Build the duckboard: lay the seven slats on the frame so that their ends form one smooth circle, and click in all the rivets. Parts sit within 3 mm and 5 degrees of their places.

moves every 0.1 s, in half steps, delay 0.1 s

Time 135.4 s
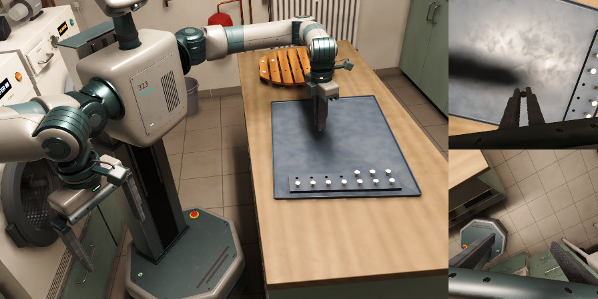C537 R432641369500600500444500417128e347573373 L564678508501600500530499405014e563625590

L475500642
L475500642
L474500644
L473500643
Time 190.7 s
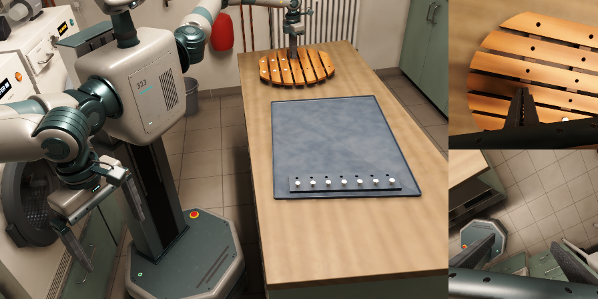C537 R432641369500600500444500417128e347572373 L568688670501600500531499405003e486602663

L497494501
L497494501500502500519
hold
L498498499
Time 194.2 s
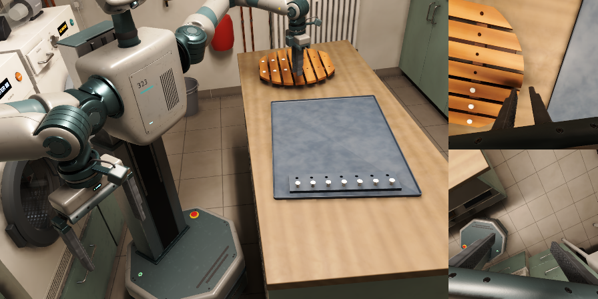C537 R432641370500600500444500417128e347572373 L562678604500600500530500405028e498602659

L485498354
L485498354
L485498354
L486498355
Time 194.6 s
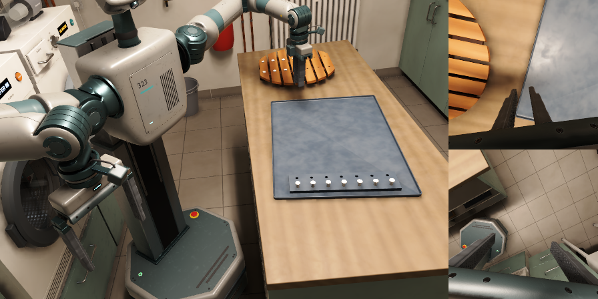C537 R432641369500600500444500417128e347572373 L560678580500600500530500405028e514607652

L485498354
L485498354
L486498352e617552384
L487498353e612544369
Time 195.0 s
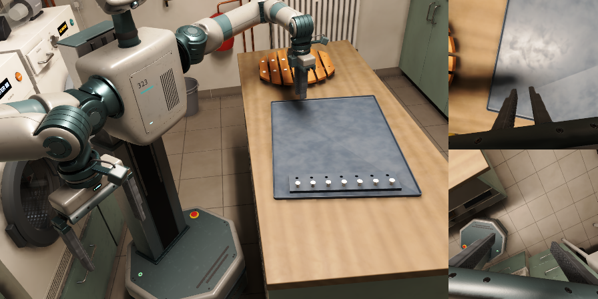C537 R432641369500600500444500417128e347572373 L558678556500600500530500405028e534617637

L486498355e603538359
L486498355e594534356
L485498354
L485496354
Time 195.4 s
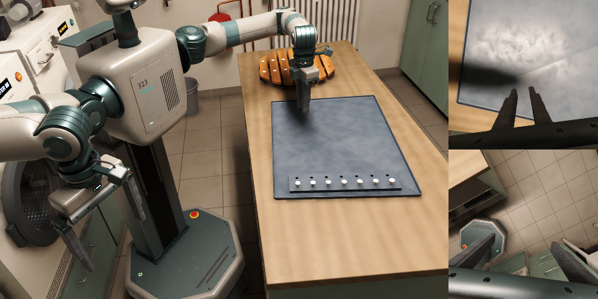C537 R432641369500600500444500417128e347572373 L556678532500600500530500405028e552624615

L485496354
L485498354e553506347
L486498355e543486350
L485498357
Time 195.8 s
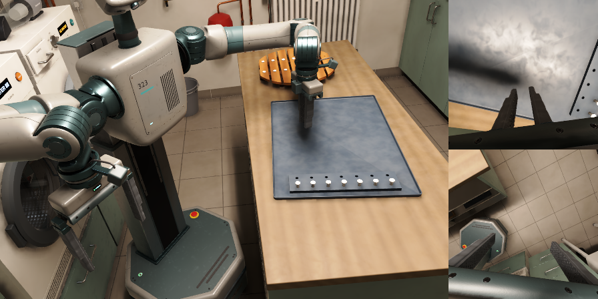C537 R432641369500600500444500417128e347572373 L553678507499600500530500405028e563628590

L487496358
L486498355e515488354
L486502355e508474354
L487508358e499480361
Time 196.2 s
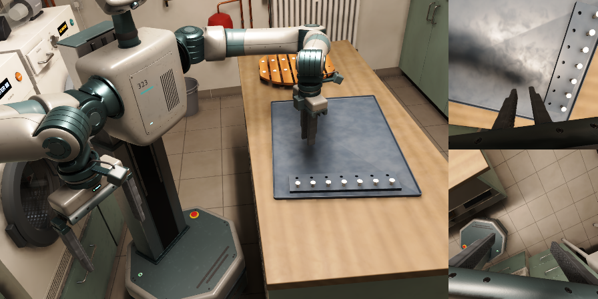C537 R432641369500600500444500417128e347572373 L551677486499600500530500405028e567626565

L487522365e491498367
L490532376e485510380
L493544409e484524412
L495546443e487526445
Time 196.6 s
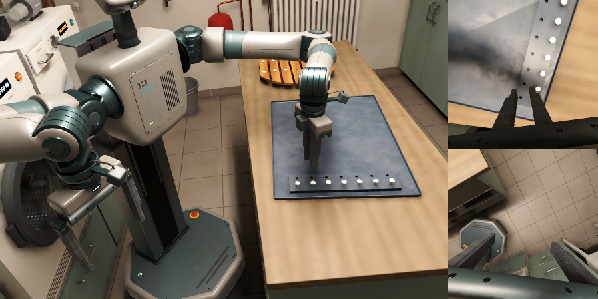C537 R432641369500600500444500417128e347572373 L549680460499600501530501405028e566624542

L499534476
hold
hold
L499500502
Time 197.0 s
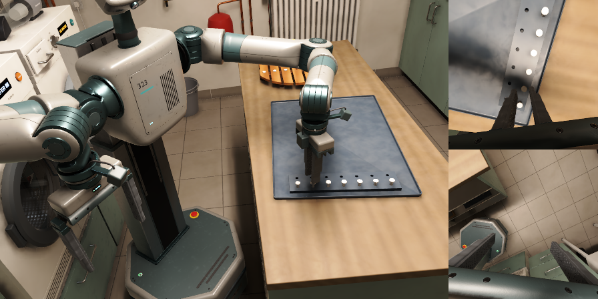C537 R432641369500600500444500417128e347572373 L548687452500600500530500405028e565627535

hold
hold
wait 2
L500498507
hold
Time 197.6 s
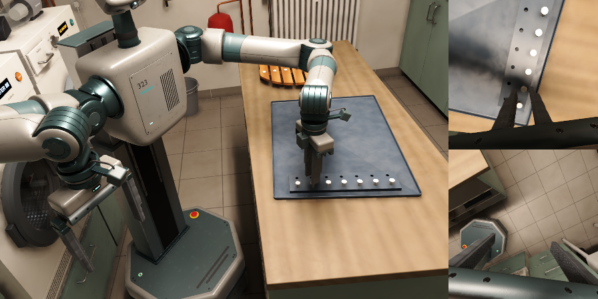C537 R432641369500600500444500417128e347572373 L548687452500600500530500405028e565627535

hold
hold
hold
L500520500502498501500
L501538498
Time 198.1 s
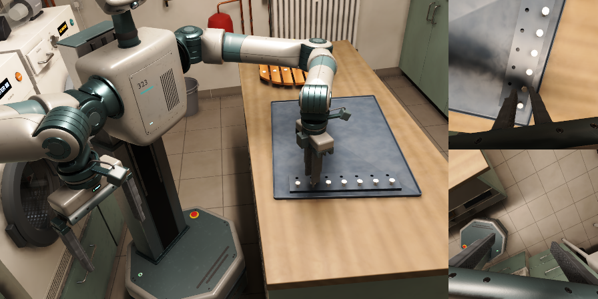C537 R432641369500600500444500417128e347572373 L548687452500600499530500405028e565627536

L501542498
L502530501
hold
hold
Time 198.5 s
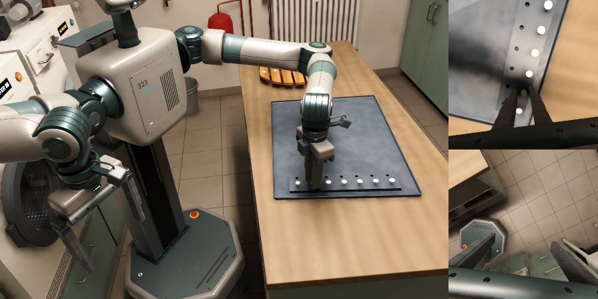C537 R432641369500600500444500417128e347572373 L549693452499600501531501405028e564630535

hold
L499500502498500499472
hold
hold
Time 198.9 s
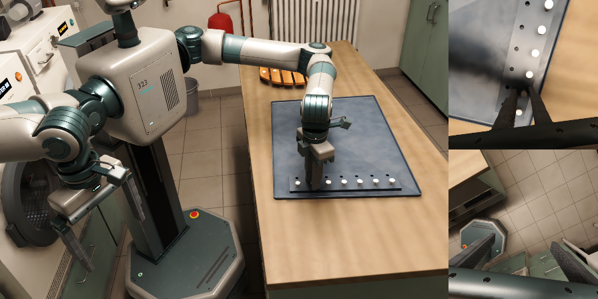C537 R432641369500600500444500417128e347572373 L549693452499600500531500405026e564631536

L498498503500500500500
L498496503
L498480503
L500458507
L502432527
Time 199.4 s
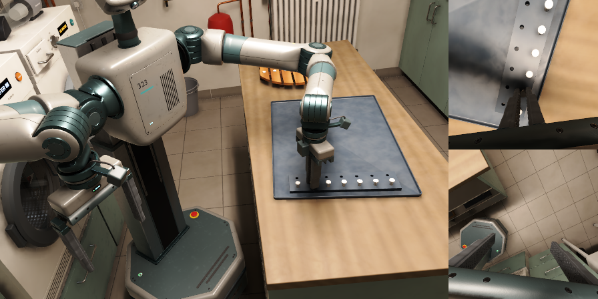C537 R432641369500600500444500417128e347572373 L548693452500600500531500405014e564631536

L504418554
L507428591
L511448620
L512470639
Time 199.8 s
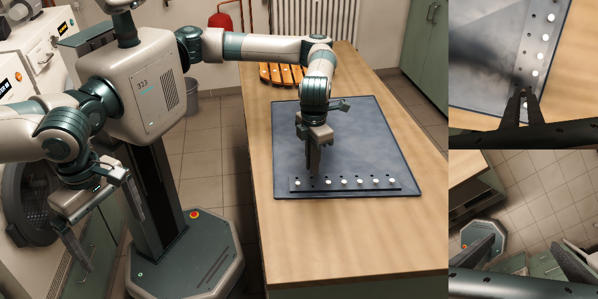C537 R432641369500600500444500417128e347572373 L549683457500600500530500405014e566625542

L513486647
L512496648
L511500650
L511502650
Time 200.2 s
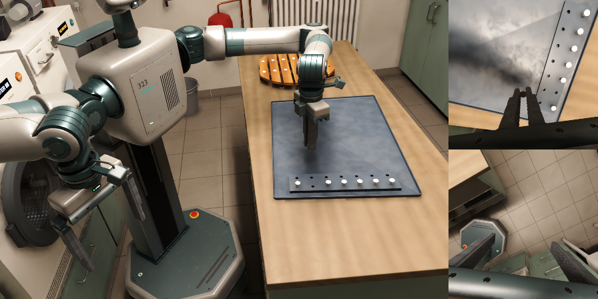C537 R432641369500600500444500417128e347572373 L552678481500600499531499405014e568623564

L512500651e469490653
L513500649
L512500648
L512500648
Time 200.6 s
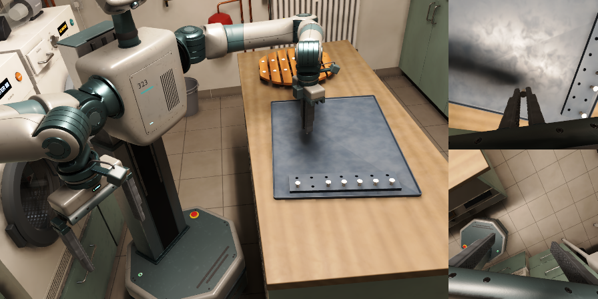C537 R432641369500600500444500417128e347572373 L554678506500600499530499405014e563622590

L512500648
L512500648
L510500647
L511500646
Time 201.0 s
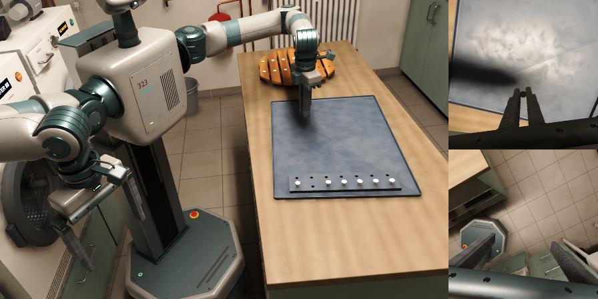C537 R432641369500600500444500417128e347572373 L556678527500600500531500405014e552620615

L512498648
L513498647
L512498648
L511500646
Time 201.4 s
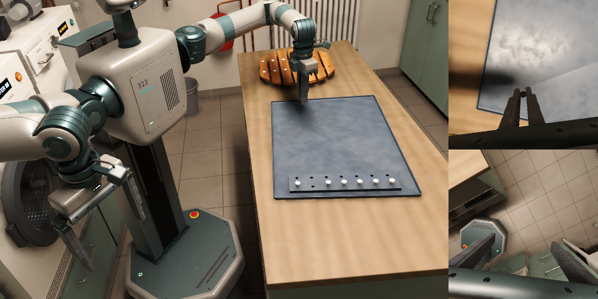C537 R432641369500600500444500417128e347572373 L559678554500600500530500405014e535616636

L511500646e388472581
L511500646e386474573
L513498647e391478562
L512498648e397480552
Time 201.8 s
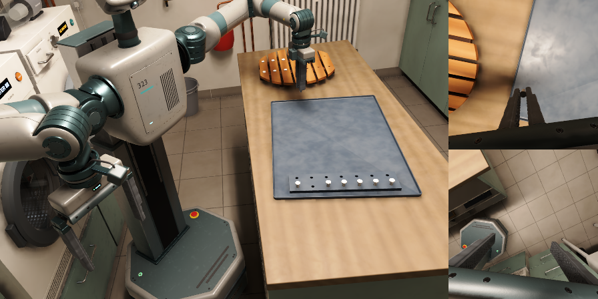C537 R432641370500600500444500417128e347572373 L561679578499600499530500405014e516611651

L512498648
L510500647
L511500646
L511500646
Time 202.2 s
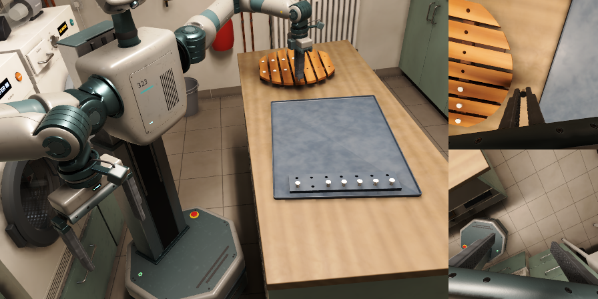C537 R432641370500600500444500417128e347572373 L564679603499600499530500405014e500608659

L511502646e436492519
L510506643e446498516
L511512634
L508518609
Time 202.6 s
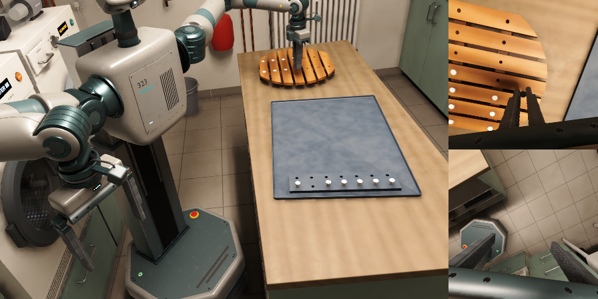C537 R432641369500600500444500417128e347572373 L566679627499600499530499405014e489606662

L505522576
L503516542
hold
hold
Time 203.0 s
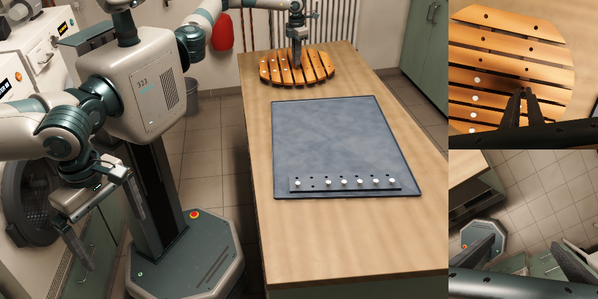C537 R432641370500600500444500417128e347571373 L567683642499600500531500405014e486605663

L497498501
hold
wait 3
L498498496
hold
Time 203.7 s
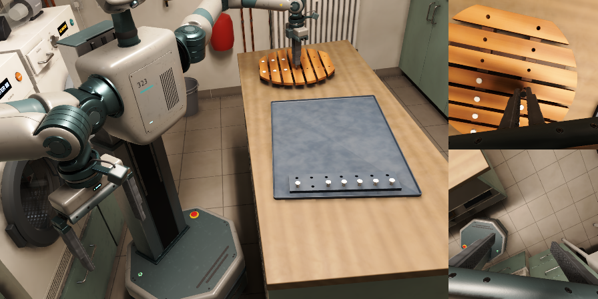C537 R432641370500600500444500417128e347571373 L567683642500600500531500405014e486605663

hold
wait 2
L496502500
L496508500498500499500
L496514500
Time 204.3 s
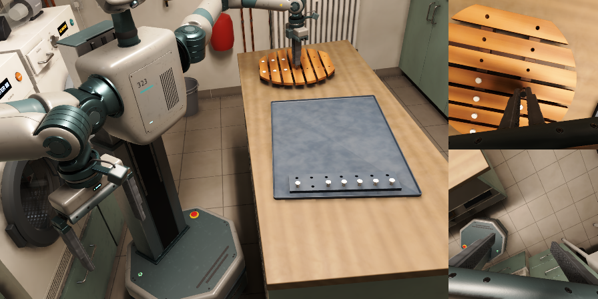C537 R432641370500600500444500417128e347571373 L567683642500600500531500405014e486605663

L497516501
L498518499
L498518499
hold
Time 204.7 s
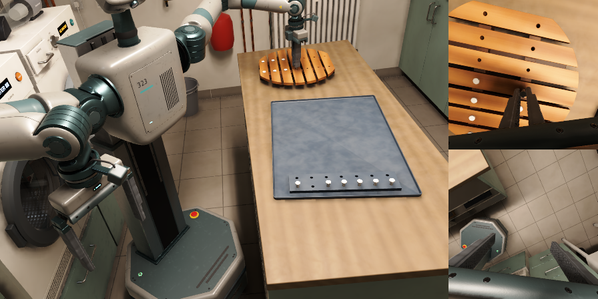C537 R432641370500600500444500417128e347571373 L567686642500600499531499405014e486605663

hold
L497500501
hold
hold
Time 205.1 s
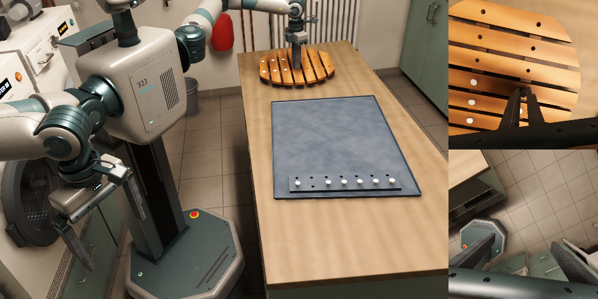C537 R432641370500600500444500417128e347571373 L567688642500600499531499405014e486605663

hold
L497500501500500500510
L497498501500500500508
L498484499
L498470499e497504501
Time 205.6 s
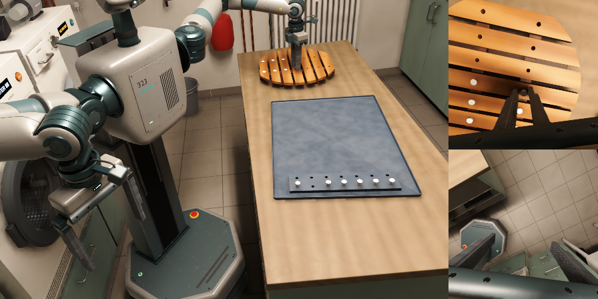C537 R432641370500600500444500417128e347571373 L567688642500600499531499405022e486605663

L499470497
L498480499500500500485
hold
L499500502
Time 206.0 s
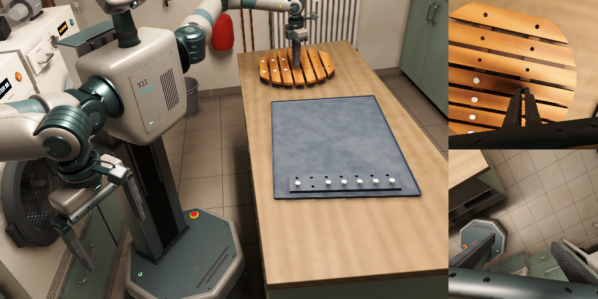C537 R432641370500600500444500417128e347572373 L567684641500600499531499405003e486606663

L500510500
L498522499
L498532499
L497536501
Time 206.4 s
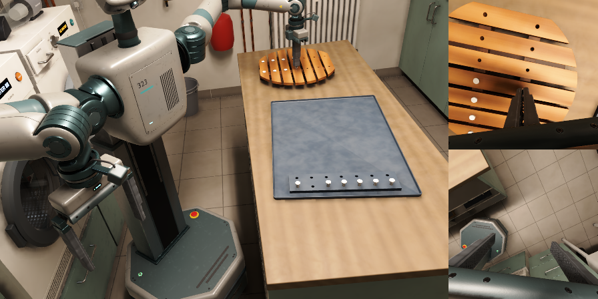C537 R432641370500600500444500417128e347572373 L567685641500600499531499405003e486606663

L497528501
L497524501
hold
hold
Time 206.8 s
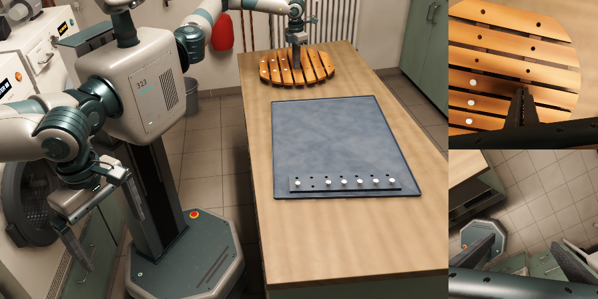C537 R432641369500600500444500417128e347572373 L567688641501600500531500405003e486606663

L497506501
L497498501
L497494501
L497494501500502500519
hold
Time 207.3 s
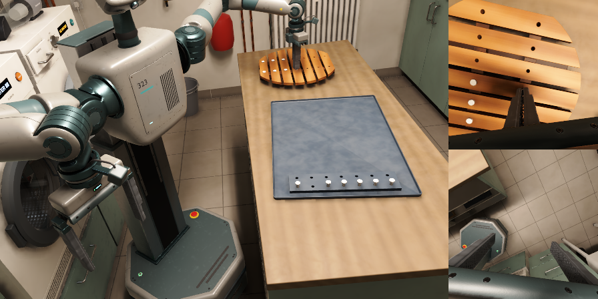C537 R432641370500600500444500417128e347572373 L567688641500600500531500405004e486606663

L497498498
L498504499
L498508499
L497508501
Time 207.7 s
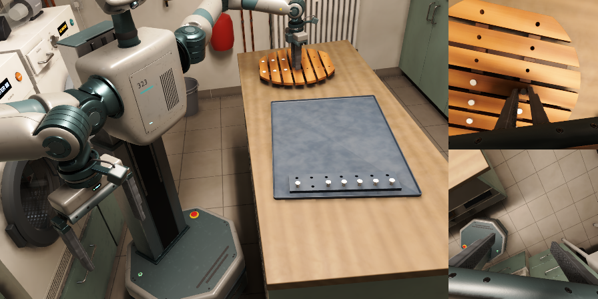C537 R432641370500600500444500417128e347572373 L567688641500600500530500405022e486606663

L497504501500498500478
hold
L497496501
L497494501
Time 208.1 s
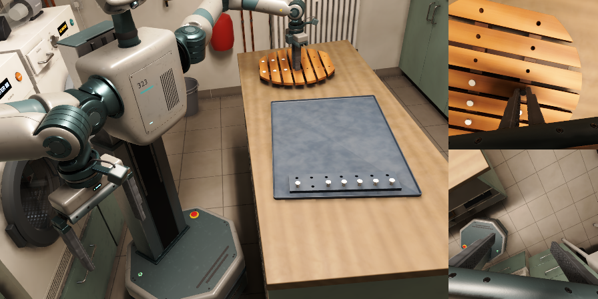C537 R432641370500600500444500417128e347572373 L567689641500600500530500405014e486606663

L497492501
hold
hold
L497492501500500500515
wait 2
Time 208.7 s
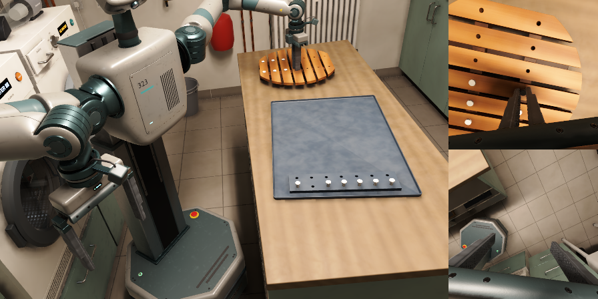C537 R432640370500600500444500417128e347572373 L567689641500600499531500405022e486606663

L498498499
L498496499
L498476496e497502501
L497454486e494500501
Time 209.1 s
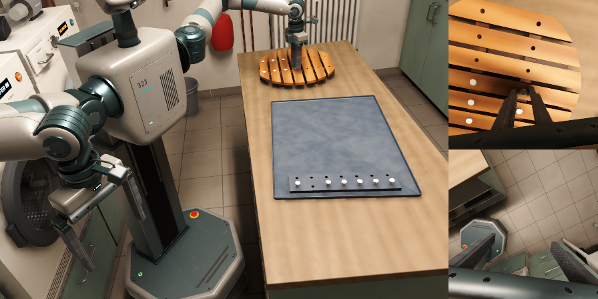C537 R432641370500600500444500417128e347572373 L567688641500600500531500405029e486605663

L497442451e506502499
L495448412e519500495
L495464379e536504492
L494478365e551506487
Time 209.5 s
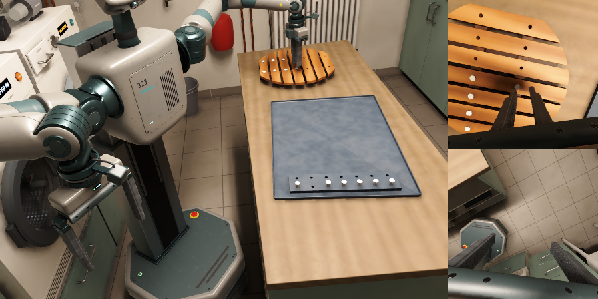C537 R432641370500600500444500417128e347572373 L567682637500600499531499405029e487606663

L493490359e560510483
L492496357
L492498357
L492498357
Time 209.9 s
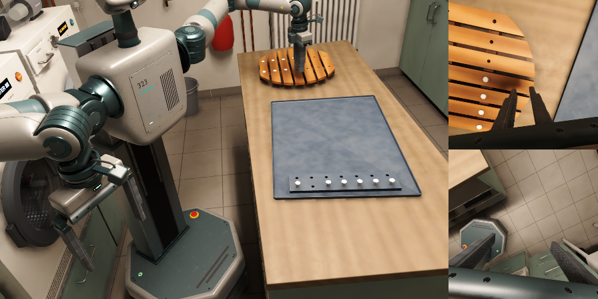C537 R432641369500600500444500417128e347572373 L566678612500600500531500405029e496607660

L492496357
L492498357
L492498357
L492498357
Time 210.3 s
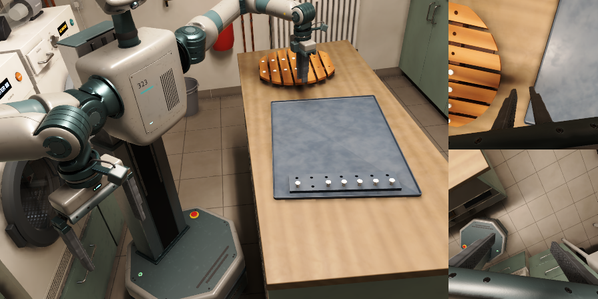C537 R432641369500600500444500417128e347572373 L565678588500600500531500405029e511609654

L492498357
L492498357
L495498356
L493496355e610524394
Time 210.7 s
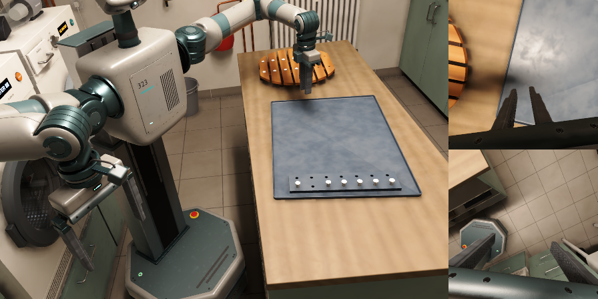C537 R432641369500600500444500417128e347572373 L564678565500600500531500405029e529614642

L492496357
L492496357
L494498358
L494498358
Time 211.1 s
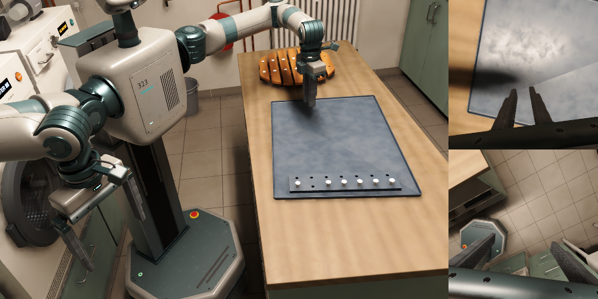C537 R432641369500600500444500417128e347572373 L563678541500600500531500405029e546618624

L492498357
L492498357
L492498357e557508359
L494496358
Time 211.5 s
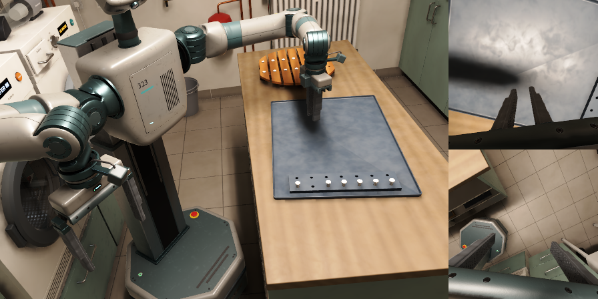C537 R432641369500600500444500417128e347572373 L562678517500600500531500405029e559622601

L494496358
L494498358
L494498358
L494500358
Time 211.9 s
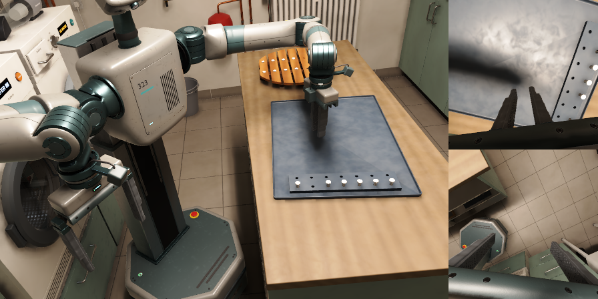C537 R432641369500600500444500417128e347572373 L561678496499600500531500405029e566623577

L493502359
L493510359
L493522366
L495536379
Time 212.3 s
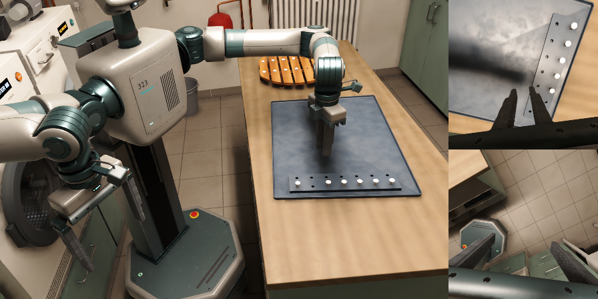C537 R432641369500600500444500417128e347572373 L560678469499600500531501405029e568623553

L495544412
L498546447
L499534478
L501518494
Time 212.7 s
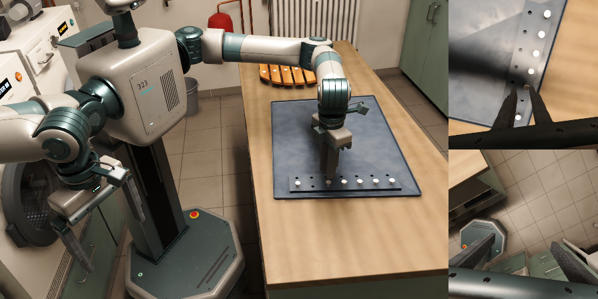C537 R432641369500600500444500417128e347572373 L559685452499600501531501405029e565626536

hold
hold
hold
hold
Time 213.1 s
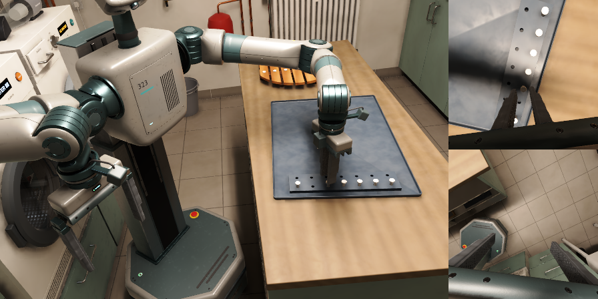C537 R432641369500600500444500417128e347572373 L559687451500600500531500405029e565628535

hold
L500498507
hold
hold
hold
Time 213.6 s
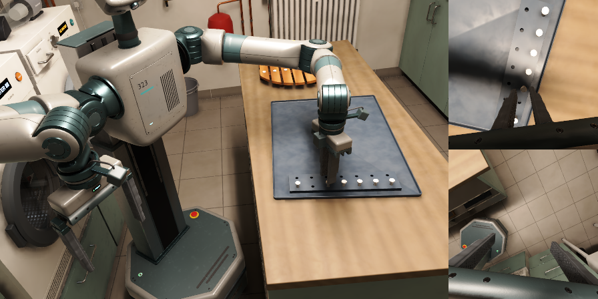C537 R432641369500600500444500417128e347572373 L559687451500600500531500405029e565628536

hold
L501520503
L502538501
L502542501
L502528501500502500500
